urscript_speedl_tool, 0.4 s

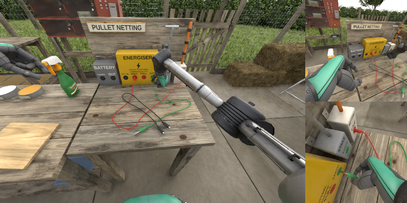R 18 355 541, -56 69 46, 80 59 9, 2, tips 17 35 125, 16 59 125, 7 44 64, -10 43 56, -22 41 52. L -371 174 307, 65 76 3, 5 1 -100, 11, tips 15 -28 124, 15 -65 125, 6 -44 74, -10 -40 66, -21 -39 60. Base. Head -5 32. Camera 420, 1 70 71, 100 -2 0

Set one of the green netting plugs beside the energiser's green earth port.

speedl(in_tool([0.022, -0.001, 0.012, 0.00, 0.00, 0.00]), a=5) # right
rq_move(255) # right
set_thumb([0.000, 0.000, 0.000]) # right
set_index([0.000, 0.000, 0.000]) # right
set_middle([0.000, 0.000, 0.000]) # right
set_ring([0.000, 0.000, 0.000]) # right
set_little([0.000, 0.000, 0.000]) # right
speedl(in_tool([0.000, 0.000, 0.000, 0.00, 0.00, 0.00]), a=5) # left
rq_move(224) # left
set_thumb([0.000, 0.000, 0.000]) # left
set_index([0.000, 0.000, 0.000]) # left
set_middle([0.000, 0.000, 0.000]) # left
set_ring([0.000, 0.000, 0.000]) # left
set_little([0.000, 0.000, 0.000]) # left
set_base([0.000, 0.000, 0.000])
set_head([0.00, 0.00])
